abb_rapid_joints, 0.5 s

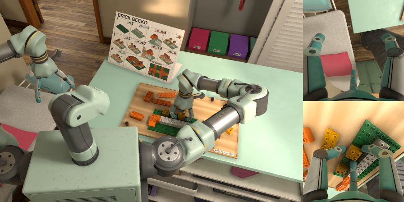R joints 101 64 -117 114 -118 87 44, 418 -353 35, -2 0 -100, -94 33 1, 47, tips 0 -30 146, 27 16 146, -28 16 147. L joints 108 45 -89 109 -116 122 -67, 451 218 235, 0 0 -100, 0 -100 0, 142, tips 0 82 147, 71 -41 147, -71 -41 147. Torso joints 373. Base. Camera -279 -141 970, 65 -6 -76, -7 -100 2
T_ROB_R: MoveAbsJ [101.1,64.1,-117.0,114.3,-117.6,86.9,43.5], vmax, fine, tool0;
T_ROB_R: g_MoveTo 46.7;
T_ROB_R: Set_thumb [0.0,-30.5,146.2];
T_ROB_R: Set_index [27.3,16.2,146.3];
T_ROB_R: Set_middle [-27.5,15.8,146.5];
T_ROB_L: MoveAbsJ [108.1,45.2,-89.3,109.1,-115.6,122.1,-66.9], vmax, fine, tool0;
T_ROB_L: g_MoveTo 142.1;
T_ROB_L: Set_thumb [0.0,82.0,146.6];
T_ROB_L: Set_index [71.1,-41.0,146.5];
T_ROB_L: Set_middle [-71.1,-41.0,146.5];
Set_torso [372.5];
Set_base [0.0,0.0,0.0];

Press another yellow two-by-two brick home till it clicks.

T_ROB_R: MoveAbsJ [104.2,65.4,-116.3,116.1,-117.2,90.0,42.3], vmax, fine, tool0;
T_ROB_R: g_MoveTo 39.9;
T_ROB_R: Set_thumb [0.0,-28.1,146.2];
T_ROB_R: Set_index [24.4,14.2,146.3];
T_ROB_R: Set_middle [-23.6,13.9,146.5];
Set_base [0.1,0.0,0.0];
